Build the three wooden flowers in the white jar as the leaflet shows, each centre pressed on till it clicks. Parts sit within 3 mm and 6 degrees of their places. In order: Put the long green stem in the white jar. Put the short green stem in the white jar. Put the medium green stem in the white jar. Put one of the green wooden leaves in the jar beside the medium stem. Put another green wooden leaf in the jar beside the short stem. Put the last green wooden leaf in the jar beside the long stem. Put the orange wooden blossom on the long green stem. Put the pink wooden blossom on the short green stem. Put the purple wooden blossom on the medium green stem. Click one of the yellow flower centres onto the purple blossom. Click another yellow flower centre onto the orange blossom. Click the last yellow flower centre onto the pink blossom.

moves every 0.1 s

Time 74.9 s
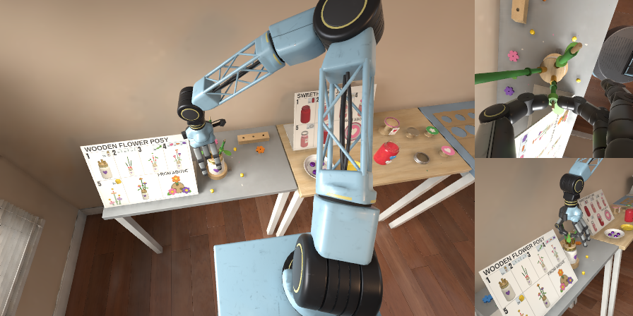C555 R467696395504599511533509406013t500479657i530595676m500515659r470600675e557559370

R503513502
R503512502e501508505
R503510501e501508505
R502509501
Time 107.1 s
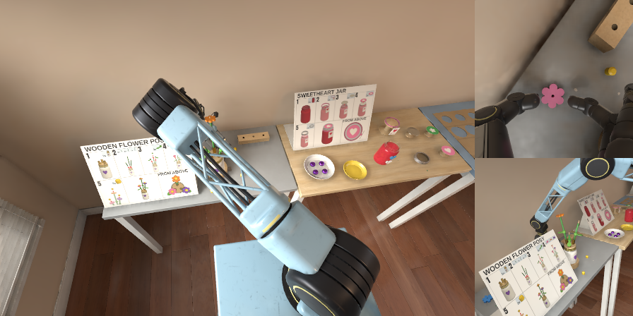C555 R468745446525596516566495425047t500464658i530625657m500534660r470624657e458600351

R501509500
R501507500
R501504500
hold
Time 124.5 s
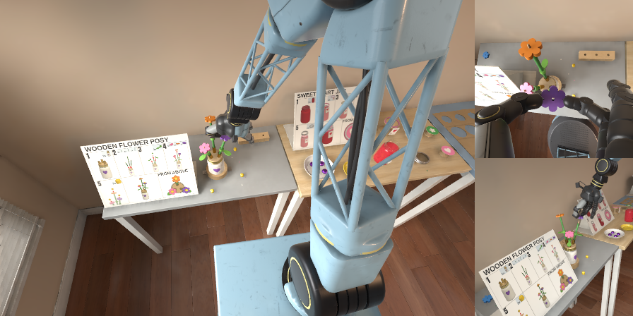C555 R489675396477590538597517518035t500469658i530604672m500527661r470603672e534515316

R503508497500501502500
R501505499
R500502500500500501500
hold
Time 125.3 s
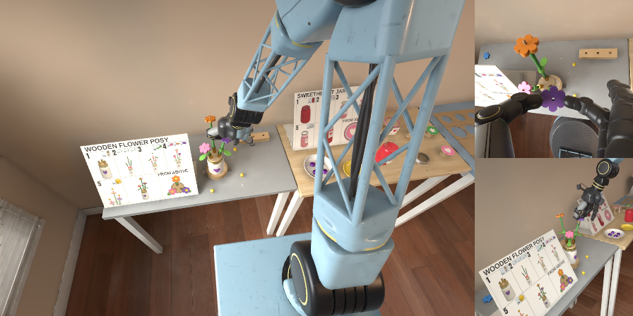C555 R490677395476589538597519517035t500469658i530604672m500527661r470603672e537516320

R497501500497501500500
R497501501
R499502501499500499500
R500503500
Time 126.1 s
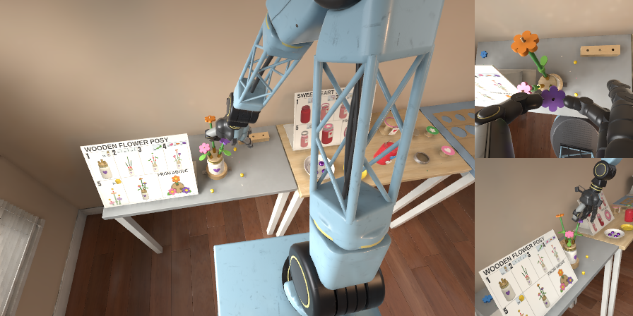C555 R488680396477591535597518516035t500469658i530604672m500527661r470603672e534517322

R499504500
R499505500
R499505501
R499505500
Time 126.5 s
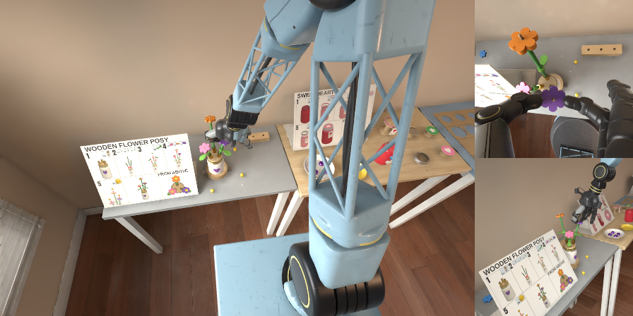C555 R488682396477591535597518516035t500469658i530604672m500527661r470603672e534518324

R499504500
hold
R500499500
Ri500498501r500499501
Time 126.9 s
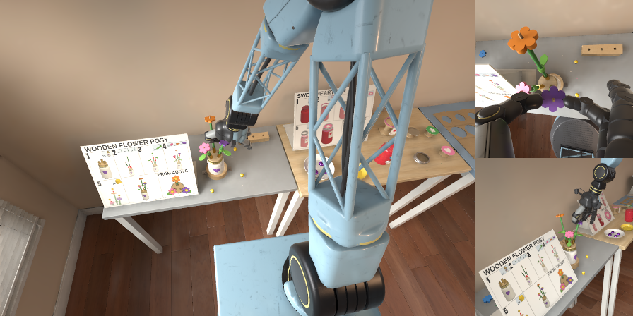C555 R487682396477591535597518516035t500469658i530604672m500527660r470603672e533519325

Rr500498501
R501500500i500498501
Ri500498501r500498501
R500500500
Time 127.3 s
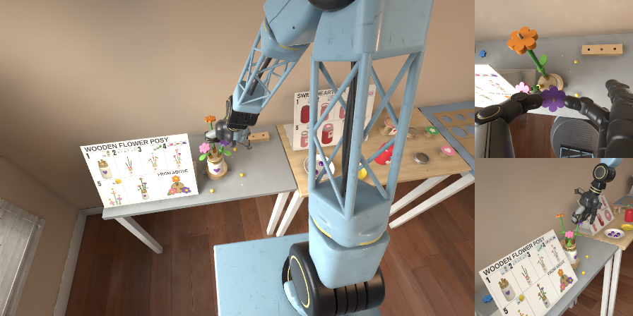C555 R488682396477591535597518516035t500469658i530602673m500527660r470601673e534519325

Rt500502499m500497499
Rt500501500i500501500m500499500
Rt500499500m500501500
Rr500501500
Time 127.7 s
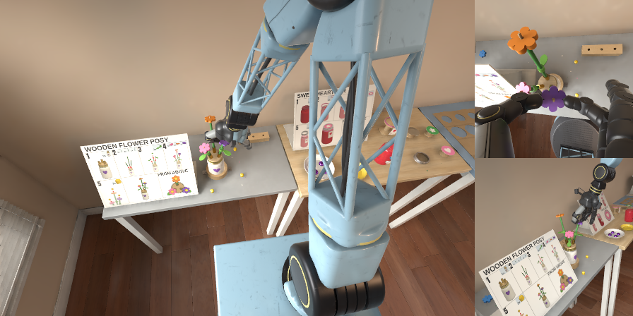C555 R487682396477591535597518516035t500469658i530603673m500527661r470601673e533519325

Rt500498500m500502500
Rt500497500i500506496m500504500r500507496
Rt500495500i500512492m500506500r500514491
Rt500496500i500513491r500515490
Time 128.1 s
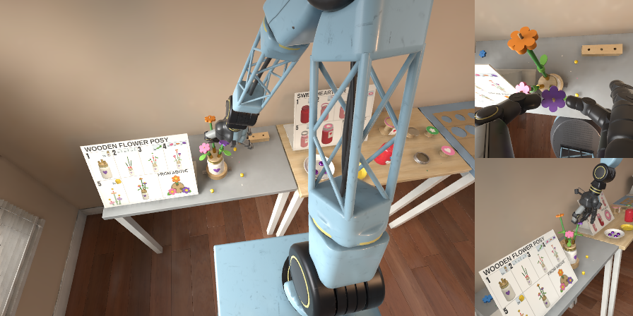C555 R487682396477591535597518516043t500465658i530610668m500532661r470611668e533519325

Ri500514490r500514490
Ri500511491r500510492
R501499500
R501496500i500503497r500503497
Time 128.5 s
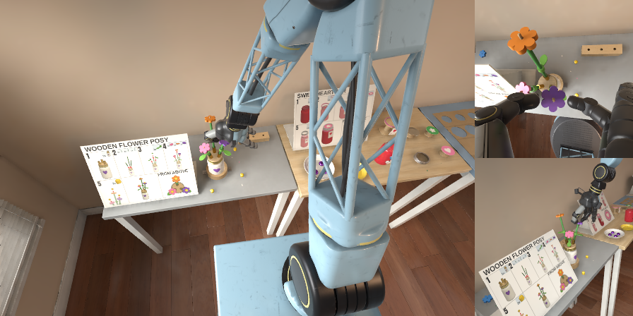C555 R488682396477591535597518516047t500464658i530620661m500534661r470622660e534519325

R502493498i500505496r500503497
R504490495i500505496
R508492491501498501500i500505496r500505496
R511498485502495501500
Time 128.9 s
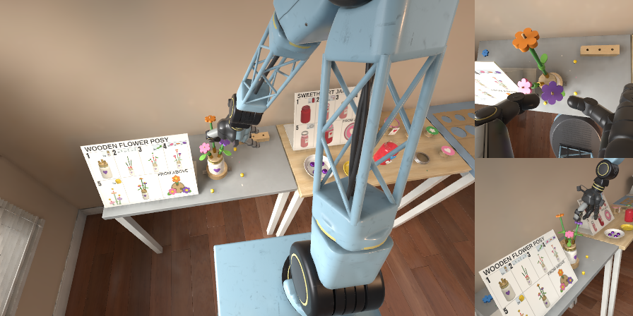C555 R490679393476590536597519518047t500464658i530624658m500534661r470623658e537516321

R514507481502493500500i500501499r500503497
R516521480503492499500e522508517
R518535482504491498500e519517533
R518546490503492498500e512526547
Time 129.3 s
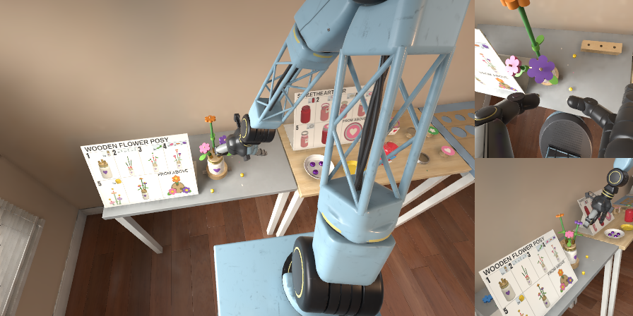C555 R497690385473589537594515531047t500464658i530625657m500534661r470625657e546520328

R518551498502494497500e502533553
R515553503501495496500e495538553
R513553507501496496500e491541550
R512553510500496495500e485543547
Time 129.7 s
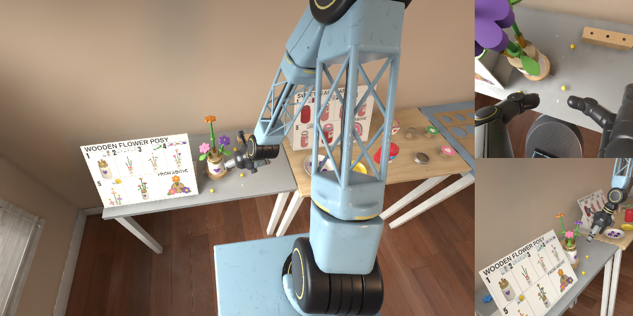C555 R503713387475590536592510539047t500464658i530625657m500534661r470625656e546536351

R510554513500496493500e479544543
R506552513499497492500e473542537
R504547512498497492500e468538528
R502537510498498493500
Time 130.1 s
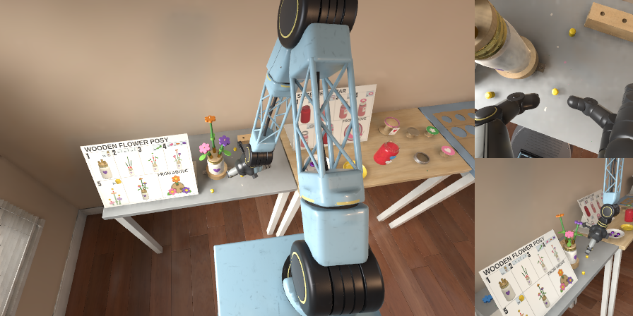C555 R506735392482593533590502544047t500464658i530625657m500534661r470625656e537555367

R500528508499499494500
R500518505499499496500
R500510503
R500504502500500499500
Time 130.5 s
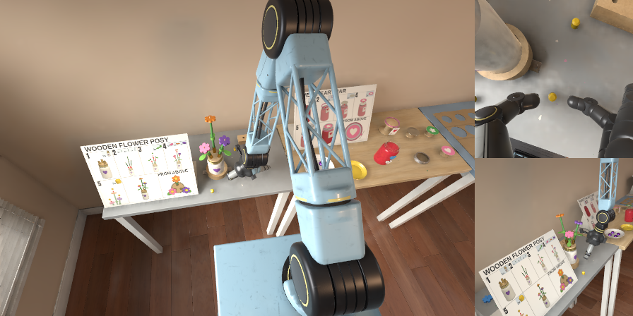C555 R506742395486594531589499545047t500464658i530625657m500534661r470625656e530562372

hold
hold
hold
R500501500m500498500
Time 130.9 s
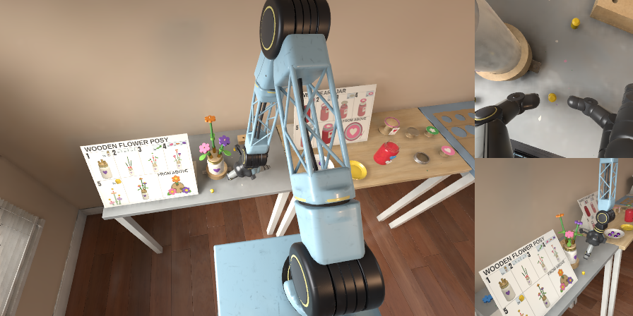C555 R506742395486594531589498545047t500464658i530625657m500534661r470625656e529563372

R499503500t500504500m500495500
R499506499t500507500m500491500
R500508499500500499500t500510500m500494500
R500507500t500506500m500494500
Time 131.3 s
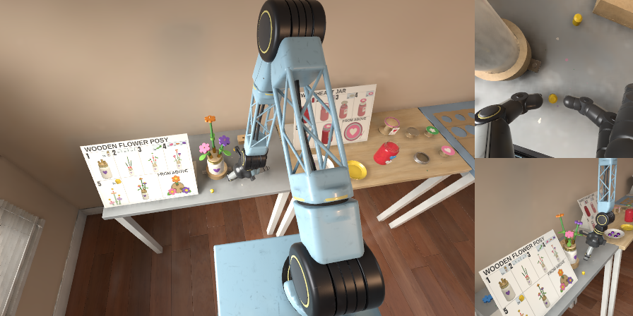C555 R506745395487594531589497545032t500471658i530625657m500526661r470625656e528565373

R500504500t500504500m500496500
Rt500502500
Rt500503500
Rt500499499i500499501m500498499r500499501
Rt500501499i500497502m500495498r500496503
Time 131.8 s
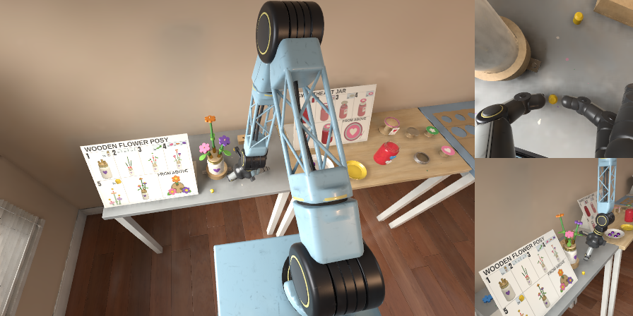C555 R506745395487594531589497545026t500474658i530625657m500523660r470625657e527566374

Rt500502500i500499500m500498500r500500501
Rt500505500i500501499m500496500
Rt500505500m500496501
Rt500505500m500495500
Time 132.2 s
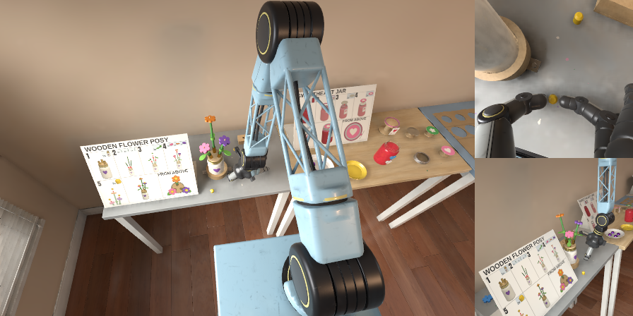C555 R506745395487594531589497545019t500477658i530625656m500518660r470624657e527566374

Rt500504500m500495500
Rt500504500m500495500
Rt500504500m500495500
Rt500504500m500495500
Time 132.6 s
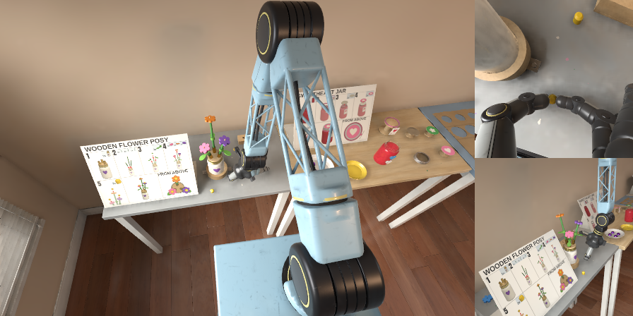C555 R506745395487594531589497545010t500480659i530625657m500513660r470624657e527566374

Rt500500499i500499501m500498499
Rt500502498i500496504m500495497r500497503
Rt500504497i500493506m500493495r500493506
Rt500505497i500493506m500493495
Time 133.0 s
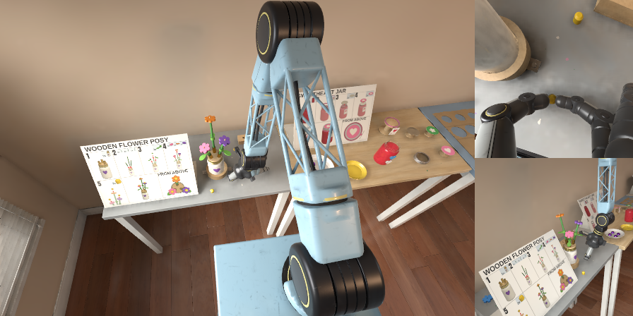C555 R506745395487594531589497545009t500480659i530622660m500513660r470622660e527566374

Rt500506497i500492506m500491496r500492506
R500497500i500492506m500491496r500492506
R500494500i500492506r500492506
R501487499500500501500i500492505r500492505
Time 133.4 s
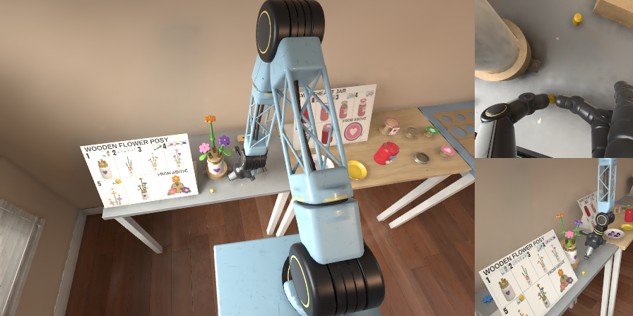C555 R506744395487594532589497545009t500480659i530612667m500512661r470612667e527565373

R501480497501501502500i500492505r500492505
R502472495502501503500i500493504r500492505
R502465494502502504500i500492504r500492505
R502458493503503506500r500493504
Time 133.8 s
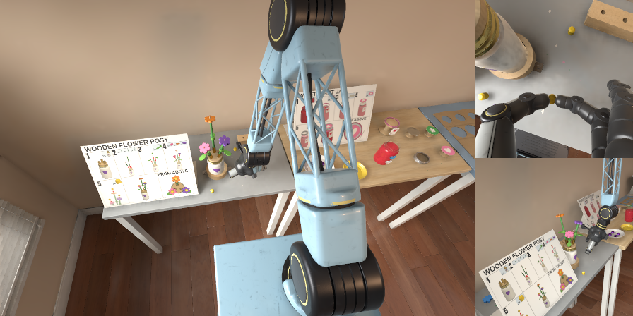C555 R507732393484593534590500543009t500480659i530603672m500512661r470603673e534554367

R501453491503503507500i500494503e528461470
R500449491502503507500i500494503e527458464
R499448491501503506500
R497447493501504506500r500498501
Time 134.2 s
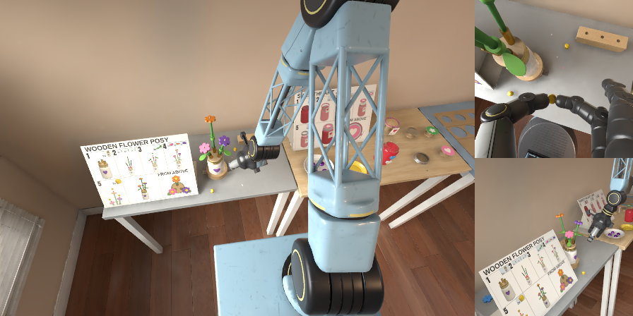C555 R507714389478590538592506539009t500480659i530597676m500512661r470599675e545536351

R495447495501505507500
R491447498500505507500
R488449502499505506500
R483454507498506506500
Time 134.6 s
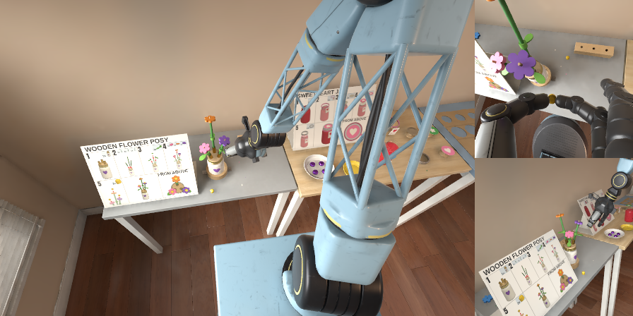C555 R504691387473587541594514532009t500480659i530595676m500512661r470597676e551520329

R479461511498507506500
R477472515498507505500
R477483515498506505500
R481493512499504504500
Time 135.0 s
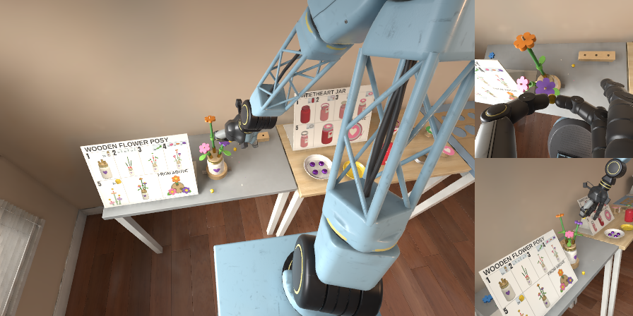C555 R494675393471586541595522521009t500480659i530595676m500512661r470597676e549515319

R487499508500503502500
R493502504500502501500
R496503502
hold
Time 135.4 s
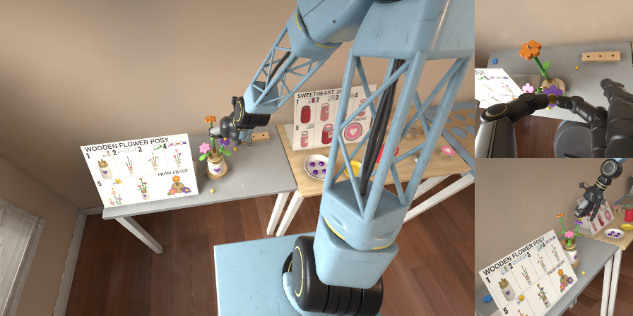C555 R490675395471586542595524517009t500480659i530595676m500512661r470597676e547516321

hold
hold
hold
hold
